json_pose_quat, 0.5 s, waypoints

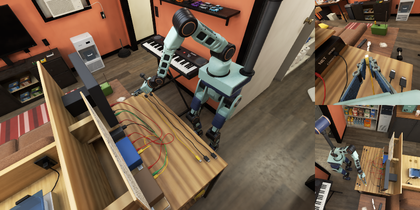R 515 -325 111, 44 -62 -65, -82 -58 1, 13. Base. Camera 800 487 889, -32 -58 -74, -80 59 -11
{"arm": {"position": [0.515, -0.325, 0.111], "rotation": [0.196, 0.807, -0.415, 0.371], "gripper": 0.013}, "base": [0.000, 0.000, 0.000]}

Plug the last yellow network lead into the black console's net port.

{"arm": {"position": [0.579, -0.278, 0.116], "rotation": [0.081, 0.892, -0.173, 0.410], "gripper": 0.000}}
